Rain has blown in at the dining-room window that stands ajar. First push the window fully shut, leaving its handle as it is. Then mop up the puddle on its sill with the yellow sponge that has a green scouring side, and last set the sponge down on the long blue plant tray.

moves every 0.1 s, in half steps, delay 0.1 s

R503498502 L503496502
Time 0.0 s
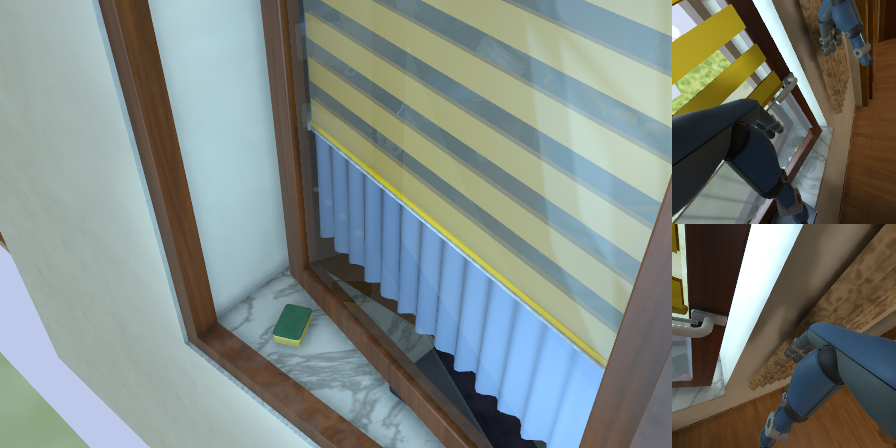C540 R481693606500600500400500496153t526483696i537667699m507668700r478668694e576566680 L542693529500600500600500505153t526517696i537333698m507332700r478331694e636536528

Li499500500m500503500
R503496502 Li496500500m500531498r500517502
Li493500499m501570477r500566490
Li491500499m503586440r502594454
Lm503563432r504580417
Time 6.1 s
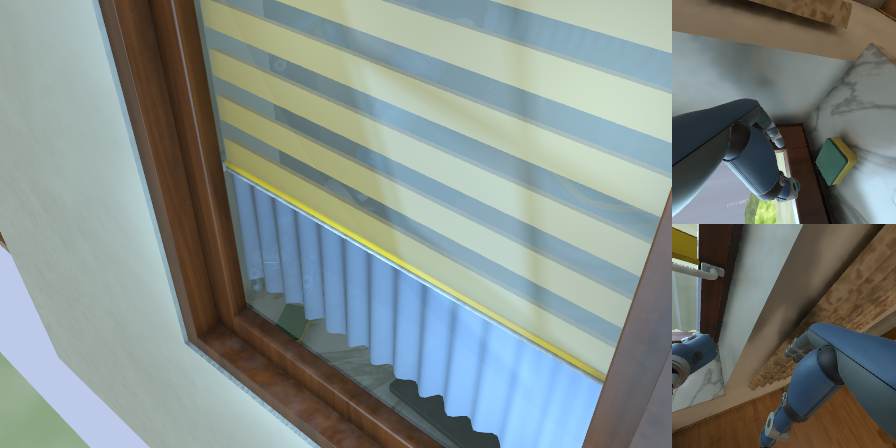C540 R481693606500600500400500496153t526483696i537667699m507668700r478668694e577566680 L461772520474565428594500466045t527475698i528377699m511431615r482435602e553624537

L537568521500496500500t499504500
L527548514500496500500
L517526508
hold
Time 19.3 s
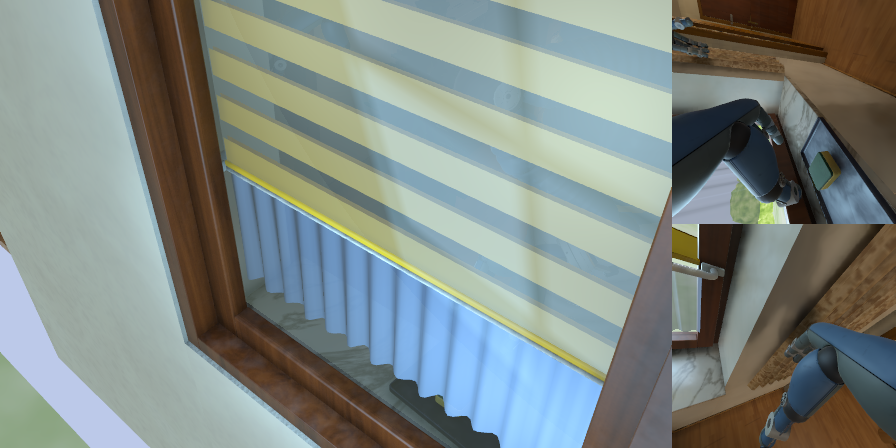C540 R481692606500600500400500496153t526483696i537667699m507668700r478668694e577566681 L564767484448565444574500432064t526487698i526364700m511430619r482435606e558638495

hold
hold
hold
hold
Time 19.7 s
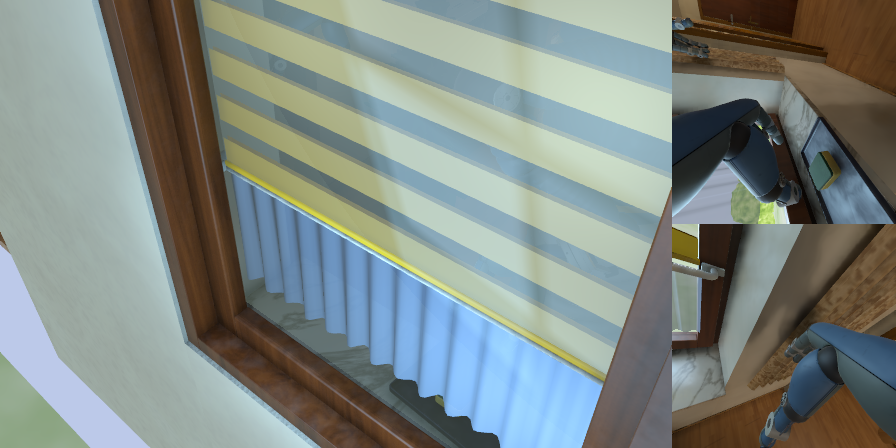C540 R481692606500600500400500496153t526483696i537667699m507668700r478668694e577566681 L563767484448564444574500432064t526487698i526364700m511430619r482435606e558638495

hold
hold
hold
hold
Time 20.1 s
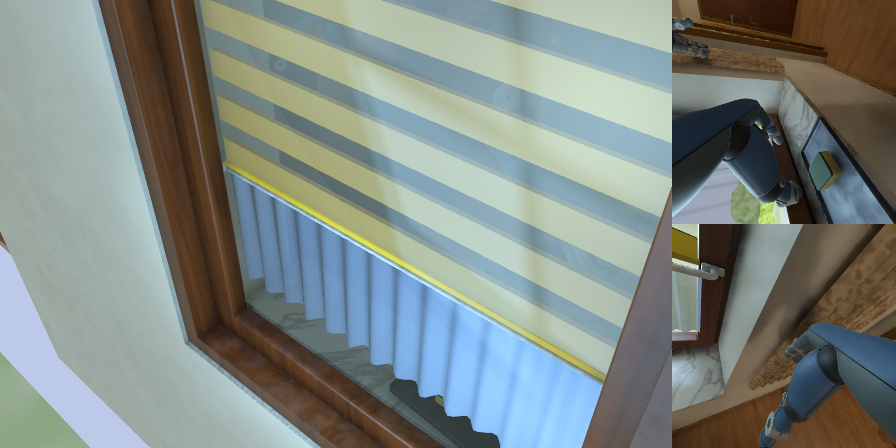C540 R481692606500600500400500496153t526483696i537667699m507668700r478668694e577566681 L563767484448564444574500432064t526487698i526364700m511430619r482435606e558638495

hold
hold
hold
hold
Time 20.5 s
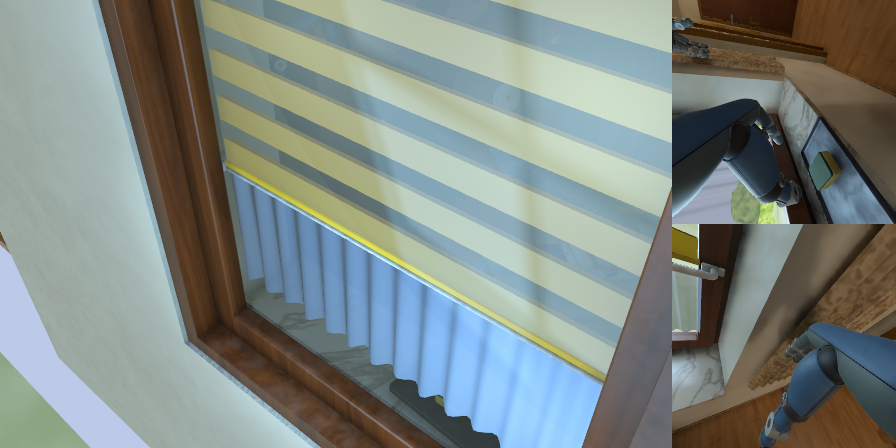C540 R481692606500600500400500496153t526483696i537667699m507668700r478668694e577566681 L563767484448564444574500432064t526487698i526364700m511430619r482435606e558638495

hold
hold
hold
hold
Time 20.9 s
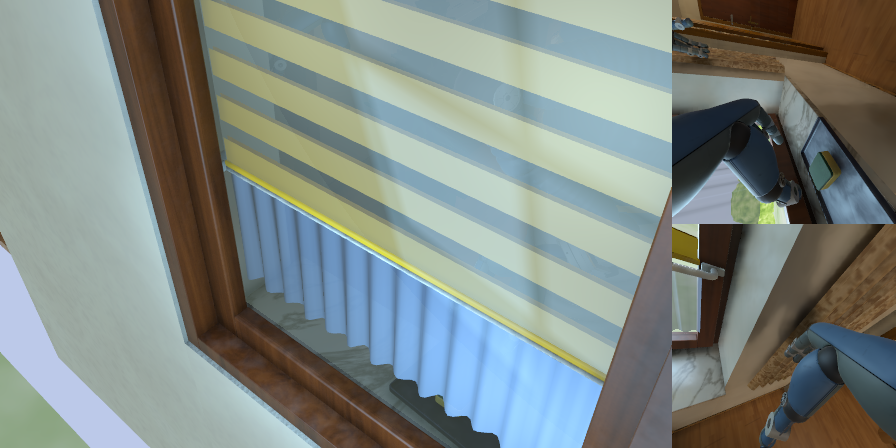C540 R481692606500600500400500496153t526483696i537667699m507668700r478668694e577566681 L563767484448564444574500432064t526487698i526364700m511430619r482435606e558638495

done
